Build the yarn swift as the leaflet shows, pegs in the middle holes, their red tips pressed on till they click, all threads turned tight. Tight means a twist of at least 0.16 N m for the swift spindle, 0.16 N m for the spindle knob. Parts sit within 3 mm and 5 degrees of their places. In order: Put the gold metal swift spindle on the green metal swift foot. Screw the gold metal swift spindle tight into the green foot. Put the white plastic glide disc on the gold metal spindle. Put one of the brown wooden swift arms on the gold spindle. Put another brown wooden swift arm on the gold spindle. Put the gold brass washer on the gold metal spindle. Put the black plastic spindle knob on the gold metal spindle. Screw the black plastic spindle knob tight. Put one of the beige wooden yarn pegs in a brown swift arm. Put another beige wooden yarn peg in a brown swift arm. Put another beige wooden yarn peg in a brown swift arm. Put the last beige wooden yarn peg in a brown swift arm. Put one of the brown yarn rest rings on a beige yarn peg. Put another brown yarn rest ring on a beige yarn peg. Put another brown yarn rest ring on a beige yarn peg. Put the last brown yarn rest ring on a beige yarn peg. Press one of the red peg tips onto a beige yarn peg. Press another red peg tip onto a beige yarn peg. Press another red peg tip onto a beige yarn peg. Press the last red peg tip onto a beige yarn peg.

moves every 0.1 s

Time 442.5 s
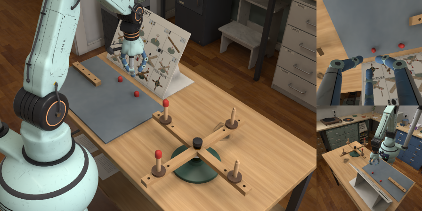C541 R473719563501600498506502600034t500475646i522513647m479512647e440602506

R470522554
R472524550
R474527546502500500500
R480529535
R487528524
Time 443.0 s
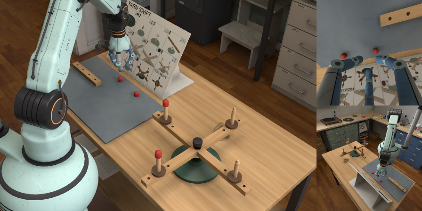C541 R459732589501600499506501600034t500475646i522513647m479512647e437615525

R494521513
R497514505
R499507501
R500504500
hold
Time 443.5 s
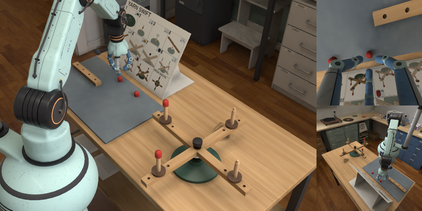C541 R457739592501600500506500600034t500475646i522513647m479512647e438620530

hold
hold
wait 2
R499506499
R499513499
R499520500
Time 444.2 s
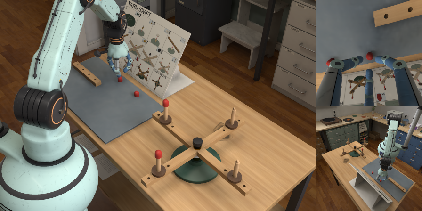C541 R456742592501600500506500600034t500475646i522513647m479512647e438621531

R499523500
R499520500
R500512500
R500505500
hold
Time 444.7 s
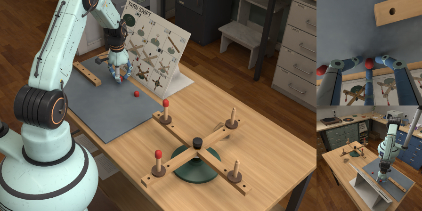C541 R456750592501600500506500600034t500475646i522513647m479512647e439626534

R500500500
hold
Rt500505500i495497500m505497500
Rt500511500i490494500m510494500
Rt500511500i490494500
Rt500504498i494496497m506497497
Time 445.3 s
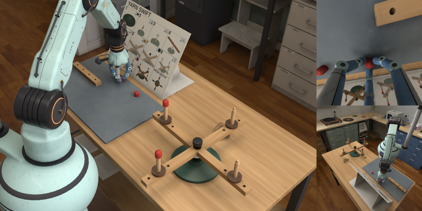C541 R456750592501600500506500600018t500483647i515509648m485508647e439626534

Rt500508495i488493492m512493492
Rt500514492i481489487m519489488
Rt500515493i480489488m519490489
R500501500i481489489
R500502500
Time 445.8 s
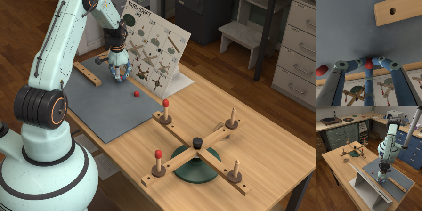C541 R456751592501600500506500600016t500484645i514508646m486507645e439626534

hold
hold
R500493500
R502484498
R511472491500501500500
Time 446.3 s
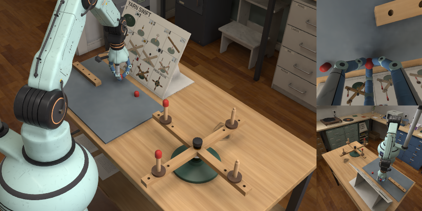C541 R457746591501600500506500600016t500484645i514508646m486507646e439624533

R521464482500503500500
R533465471500505500500
R543471463500507500500
R548475460500510500500
R549479459499512500500
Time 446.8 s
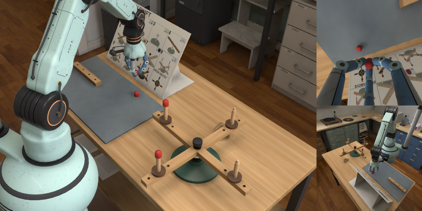C541 R478729574501600501520499598016t500484645i514508646m486507646e445611517

R550480458499514500500
R550480458499515500500
R549481457499515500500
R549481458499515500500
R549481459499515499500
